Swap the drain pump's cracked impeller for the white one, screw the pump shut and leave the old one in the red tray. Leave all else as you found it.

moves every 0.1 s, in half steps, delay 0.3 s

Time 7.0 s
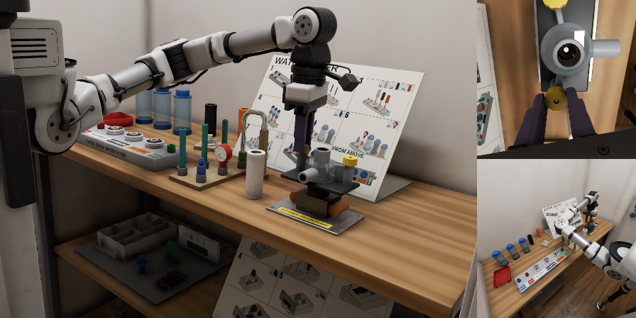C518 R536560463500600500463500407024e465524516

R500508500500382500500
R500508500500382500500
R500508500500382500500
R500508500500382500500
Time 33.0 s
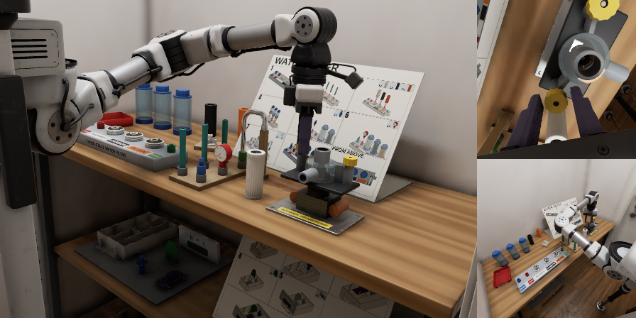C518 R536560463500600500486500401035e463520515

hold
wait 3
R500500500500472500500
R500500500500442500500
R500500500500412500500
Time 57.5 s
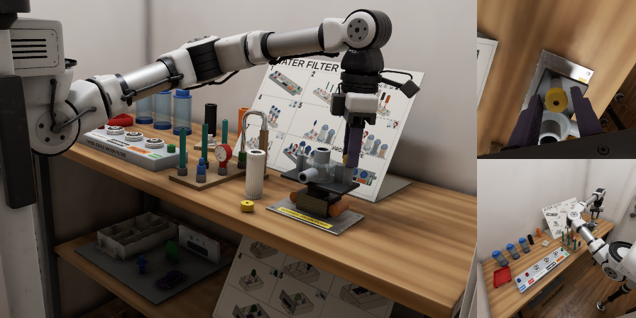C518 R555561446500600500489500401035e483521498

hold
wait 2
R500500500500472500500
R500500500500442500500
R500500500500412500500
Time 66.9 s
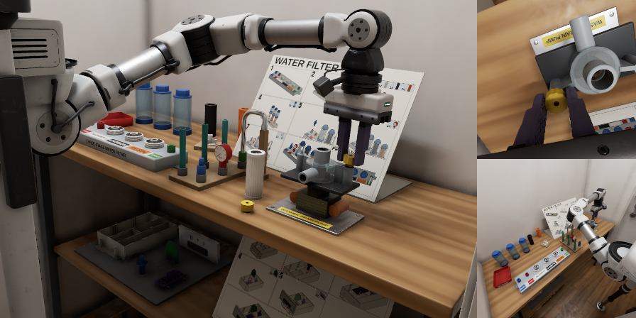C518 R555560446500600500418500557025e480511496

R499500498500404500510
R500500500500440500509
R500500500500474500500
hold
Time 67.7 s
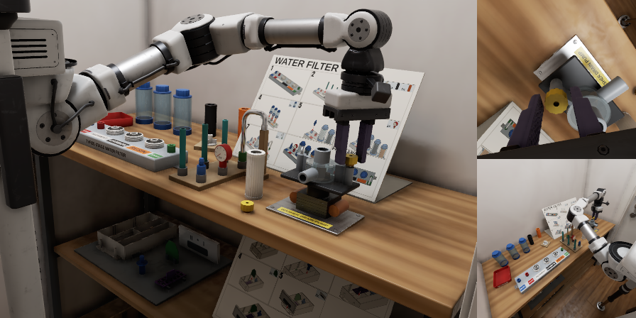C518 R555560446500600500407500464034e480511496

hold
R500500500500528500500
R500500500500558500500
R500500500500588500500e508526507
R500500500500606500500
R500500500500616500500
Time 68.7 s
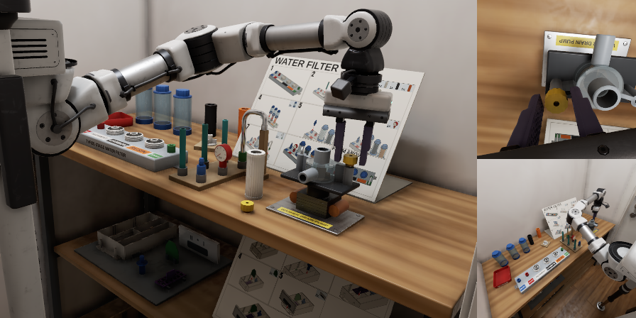C518 R555560446500600500417500556034e482517498

R500500500500618500500
R500500500500618500500
R502500499500618500500e502504499
R500500500500618500500e499494498
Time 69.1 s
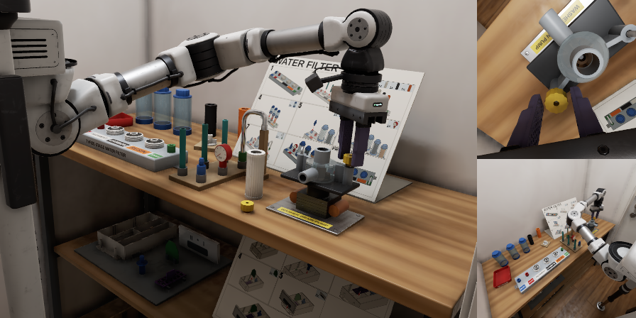C518 R555560446500600500487500599034e483521498

R500500500500620500500
R500500500500620500500
R500500500500618500500
R500500500500618500500e497490500
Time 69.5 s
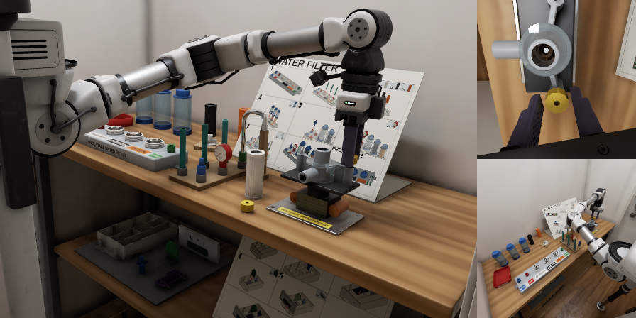C518 R555560446500600500556500583034e483521498

R500500500500618500500
R500500500500618500500
R500502500500618500500e503508500
R500500500500618500500e497490500
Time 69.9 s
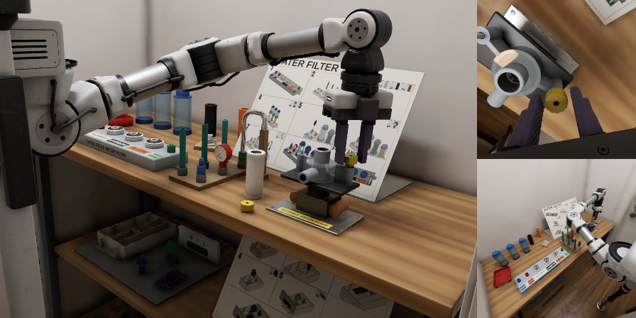C518 R555560446500600500599500514034e483522498

R500498500500618500500
R500498500500620500500
R500502500500618500500
R500502500501610502500e499494498
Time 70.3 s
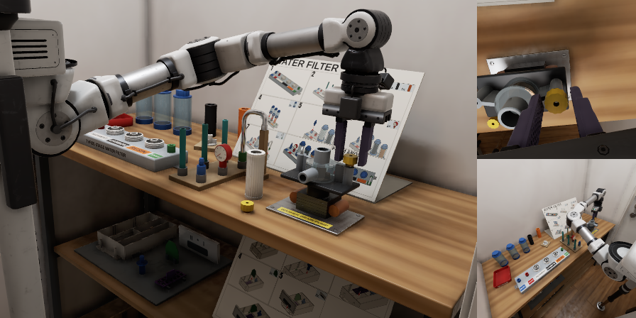C518 R555560446500600500570500429034e483521498

R500500500500594500480e496482498
R500498500500560500500
R500500500500526500500
hold
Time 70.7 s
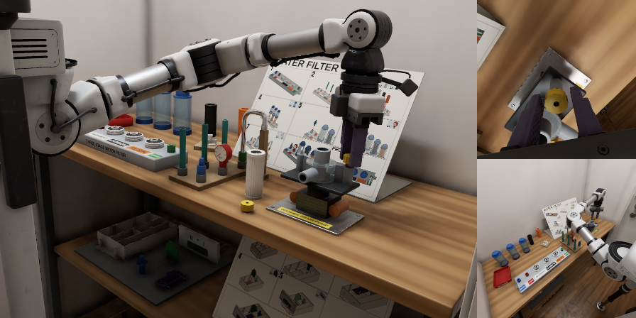C518 R555560446500600500501500400034e483521498

R500500500
hold
hold
hold
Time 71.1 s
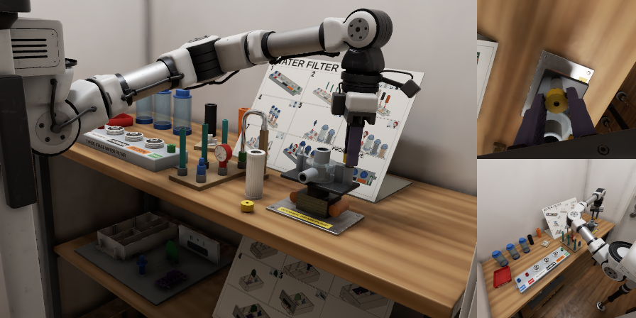C518 R555560446500600500489500401025e483521498

hold
R500500500500474500500
R500500500500444500500
R500500500500414500500
R500500500500396500500
R500498500500386500500
R499498498500384500500
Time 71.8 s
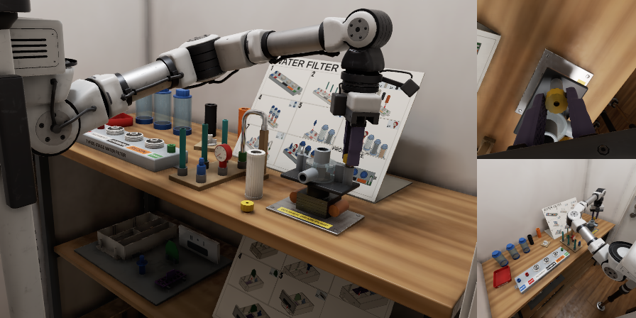C518 R555560446500600500515500401025e483519498

R499498498500384500500
R499498498500386500500
R499498498500386500500
R499498498500384500500
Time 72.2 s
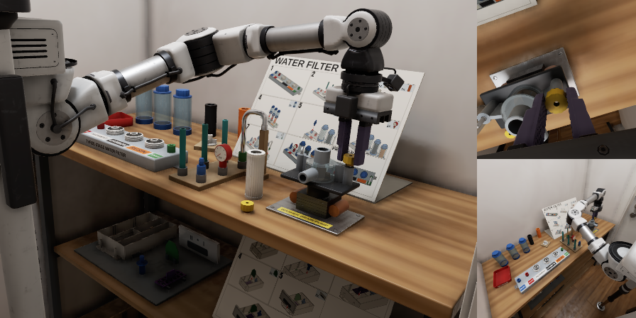C518 R555560446500600500574500433025e482517498

R499498498500384500500e496486495
R500498500500384500500e500496497
R500496500500386500500
R500496500500386500500e503506500
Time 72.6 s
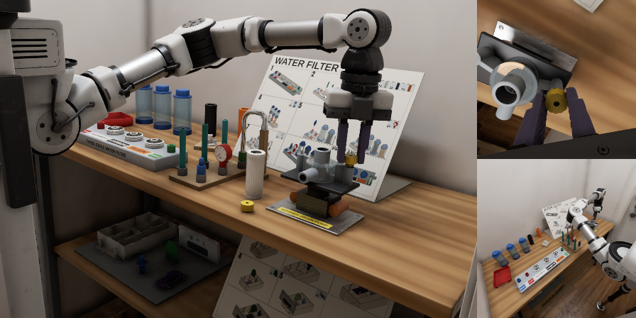C518 R555560446500600500600500508025e480512497

R500496500500384500500
R502496499500384500500
R502496499500384500500e502500499
R502496499500384500500
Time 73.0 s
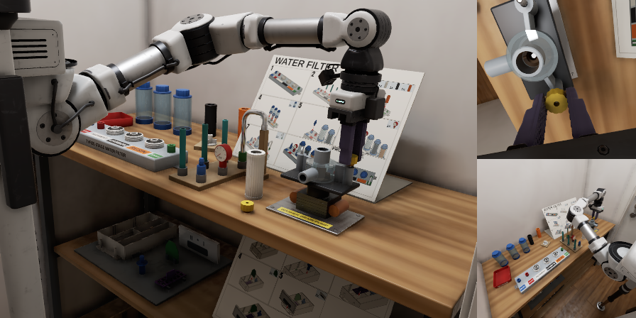C518 R555560446500600500555500583025e480512497

R500496500500384500500e502500499
R500496500500386500500e503506500
R500494500500386500500
R500494500500384500500e500502500
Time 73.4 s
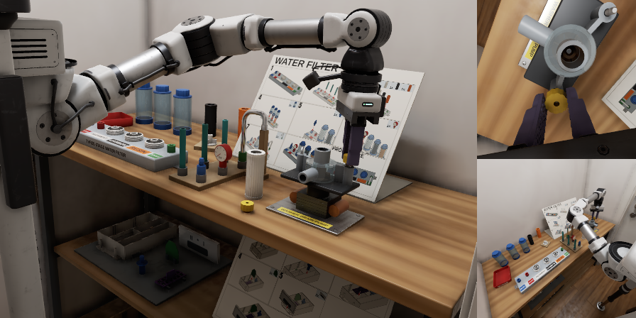C518 R555560446500600500477500597025e480511496

R500494500500384500500e501504502
R500494500500384500500
R500500500500384500500e499496498
R500500500500386500500e500504500
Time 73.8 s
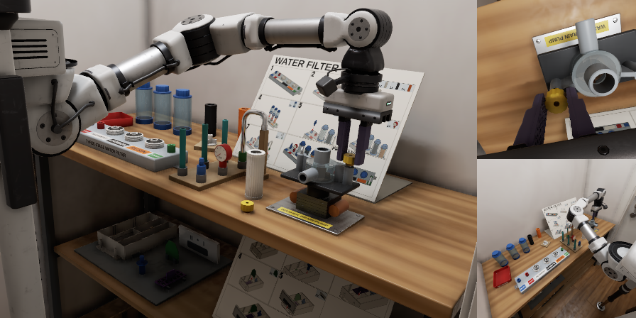C518 R555560446500600500419500559025e480511496

R500500500500394500500
R500500500500408500500
R499500498500442500500
R500500500500476500500
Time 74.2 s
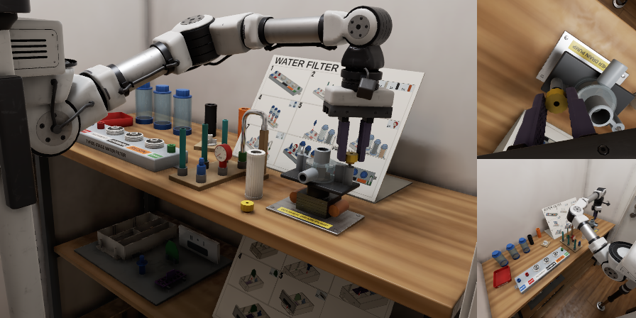C518 R555559446500600500404500472025e480511496

hold
hold
R500500500500500500500
hold
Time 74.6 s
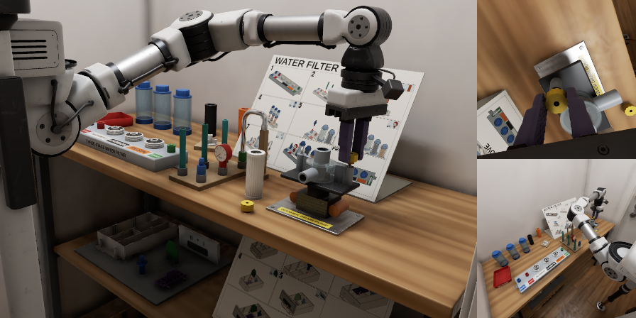C518 R555559446500600500419500441025e479509496

R500498500
R500488500
R499476498500502500500
R498464491500510500500
R500460483500524500500
R498468464500548500500
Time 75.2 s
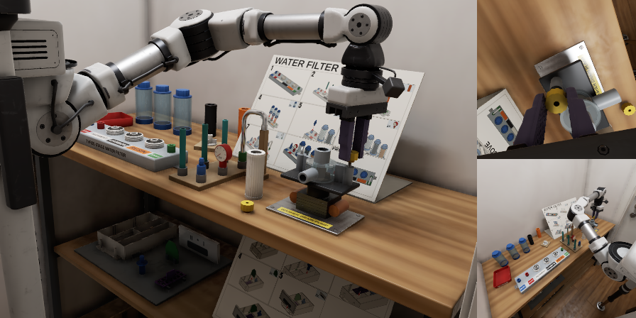C518 R555557446500600500419500441025e479508495

R496482448500570500500
R494494439500584500500
R496500435500588500500
R495504434500590500500
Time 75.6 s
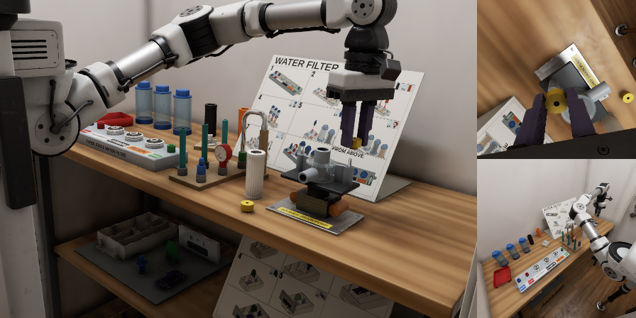C518 R555550440500600500405500469025e481507491

R495508434500588500500e531524472
R496524441500580500500
R497546450500568500500
R498572467500548500500
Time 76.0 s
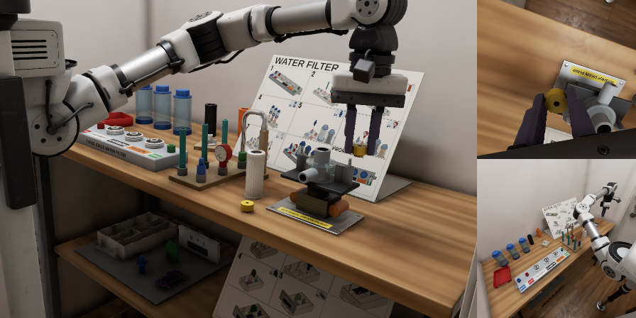C518 R554551428500600500403500523025e486509487

R500592480499530498500
R500606493
R500608497500504500500
R500594500
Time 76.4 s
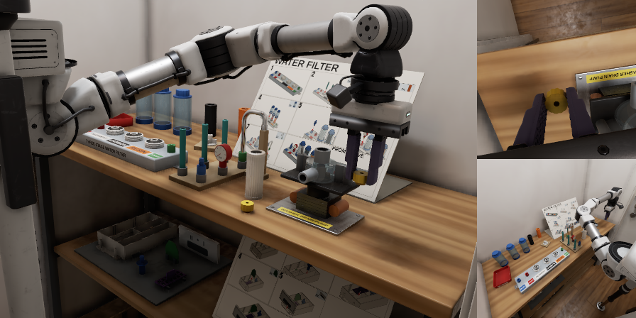C518 R553562419500600500421500562025e491516483

R500574500
R500548500
R501528502
R501512502
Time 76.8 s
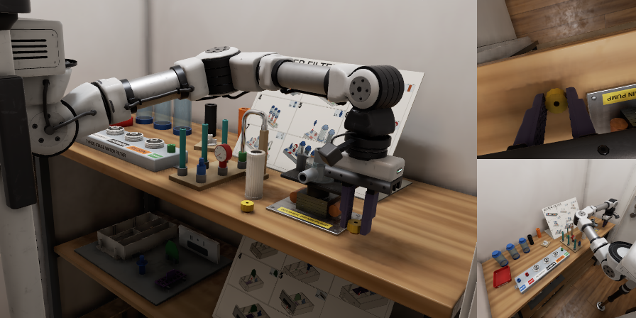C518 R553584418500600500424500565025e493527486

R500506500500500500512
R500502500
hold
hold
